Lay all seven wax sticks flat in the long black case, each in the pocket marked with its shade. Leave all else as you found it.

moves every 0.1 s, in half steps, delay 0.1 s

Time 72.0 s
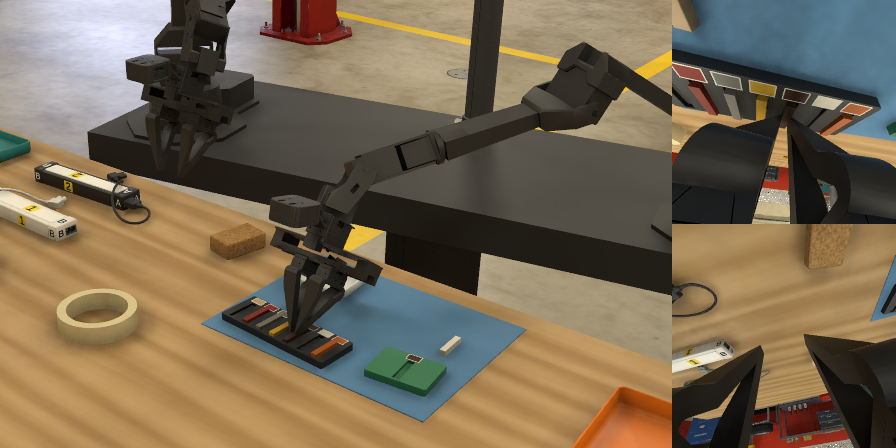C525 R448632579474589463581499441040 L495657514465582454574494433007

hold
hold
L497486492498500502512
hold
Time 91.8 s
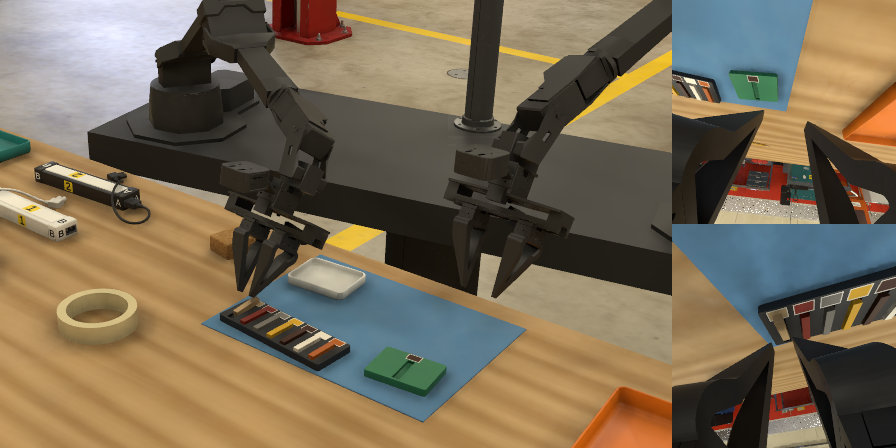C525 R479652531462579452578499437019 L547635503469586460573495432040

R501496484
R501492486494500500500
hold
hold
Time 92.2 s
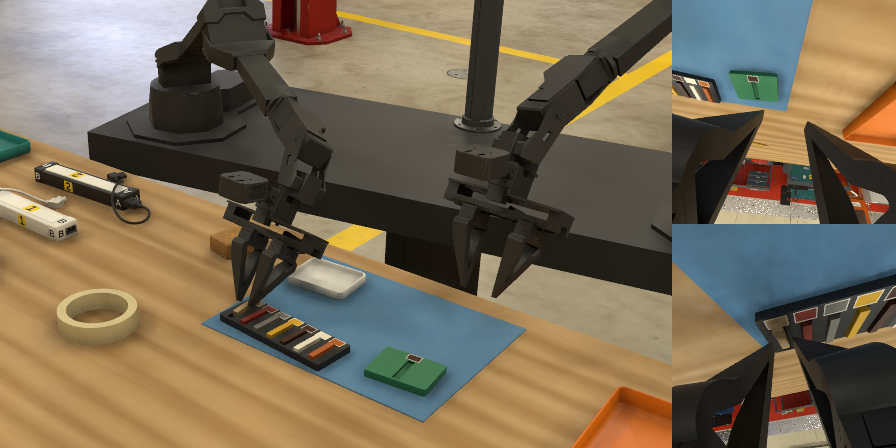C525 R479655530462579452578500437019 L547635503469586460573495432040

hold
hold
R503478488494500498481
hold
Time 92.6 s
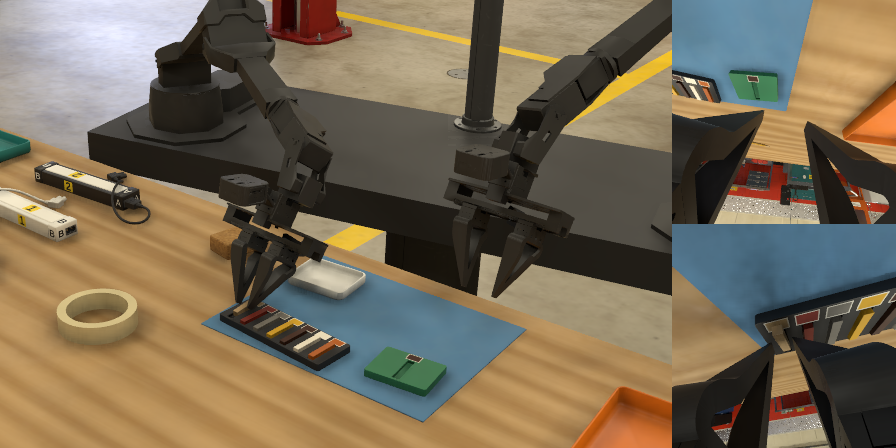C525 R479656530461579452578500437019 L547635503469586460573495432040

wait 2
R503462490492500497500
R503428486488500495500
R505404486486500495500
R505390486486498497500
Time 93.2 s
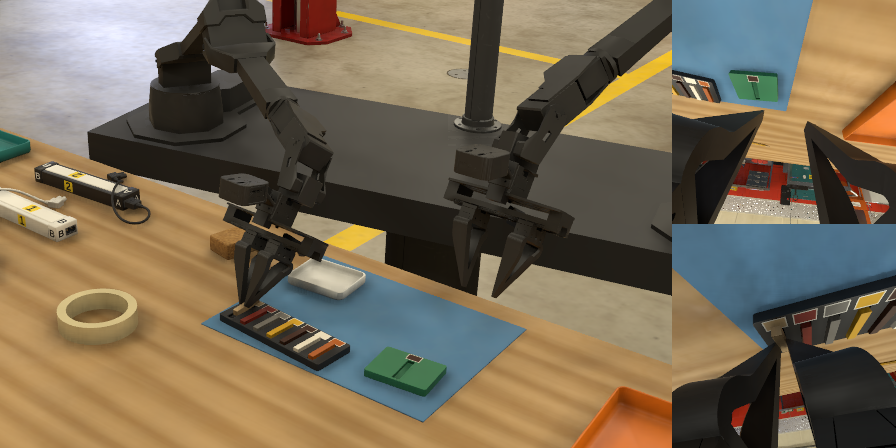C525 R479655530462579452578500437007 L547635503469586460573495432040

R505396490488498501500
R504424492490500503500
R502452496492500505500
R502470494494500506500
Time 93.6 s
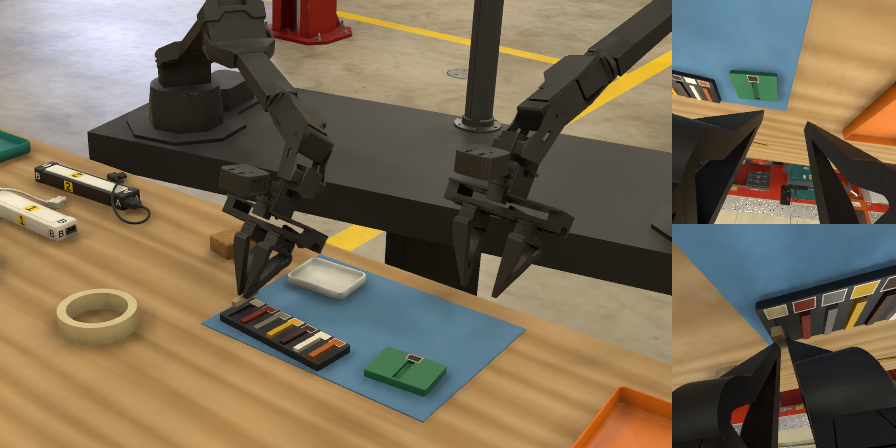C525 R479652530460578452578502438007 L547634503469586460573495432040

R502480494494500506500
R500486494496500506500
R502490494
R503490492496500504500
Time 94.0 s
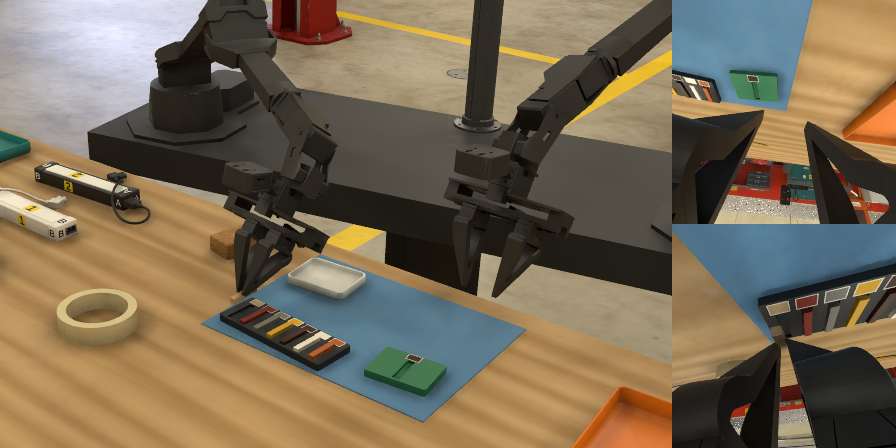C525 R478652530457576451578504438007 L547634503469586460573495432040

R504486492494500502500
R504484492
hold
hold
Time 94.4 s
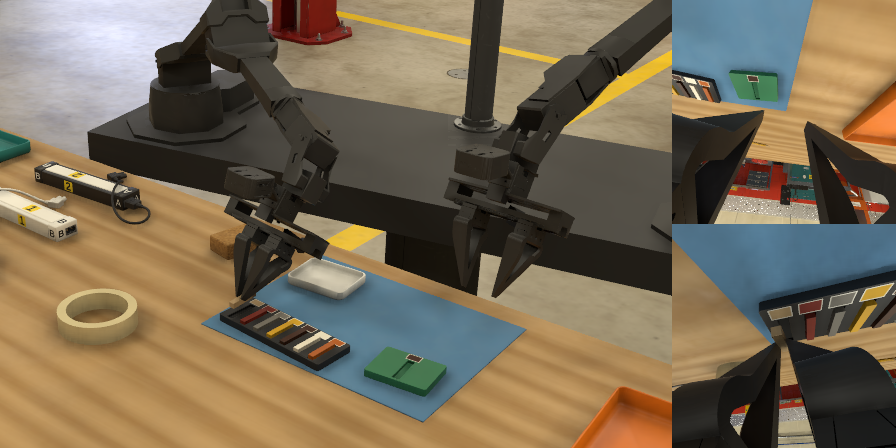C525 R478653530456576452578505437007 L547634503469586460573495432040

R506494494494498500500
R506506494
R504506492494498500500
R503500490
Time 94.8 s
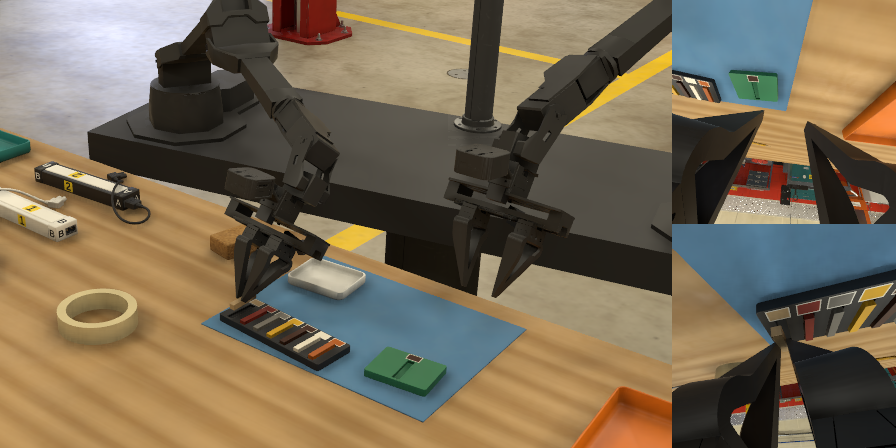C525 R478654530456575450578504437007 L547634503469586460573495432040

R501494486
R499490484
R495492480496500498500
R491488479
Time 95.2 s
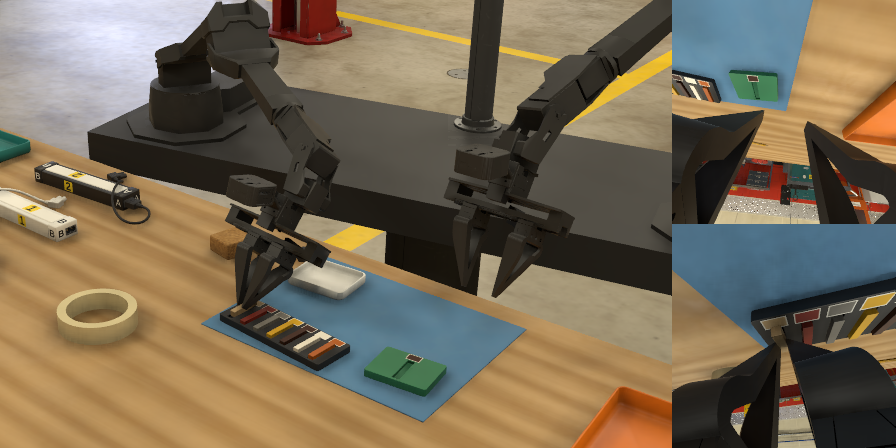C525 R479656529456575450578504438007 L547634503469586460573495432040

R491488483496500498500
hold
hold
hold
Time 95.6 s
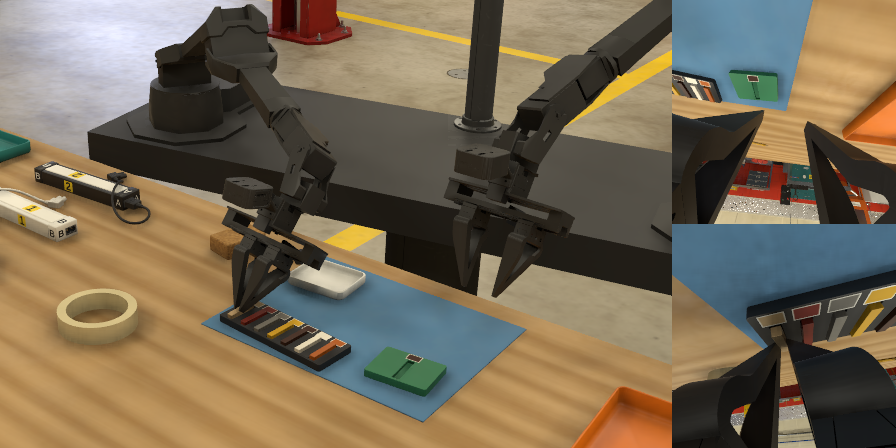C525 R478656527457575449578503438007 L547634503469586460573495432040

R499486492496500498512
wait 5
R501480492
R503448488492500497500
R505412486488500495500
